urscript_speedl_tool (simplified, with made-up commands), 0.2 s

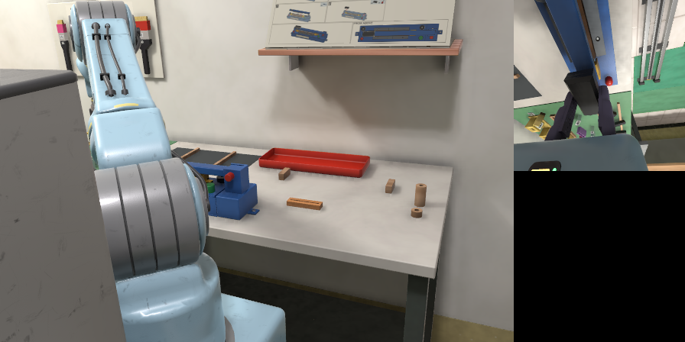R -374 319 1082, 0 100 0, -42 1 -91, 32. Base. Camera 454, -2 35 94, 100 5 0

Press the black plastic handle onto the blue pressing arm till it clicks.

speedl(in_tool([0.000, 0.000, 0.000, 0.00, 0.00, 0.00]), a=5)
rq_move(171)
set_base([0.000, 0.000, 0.00])
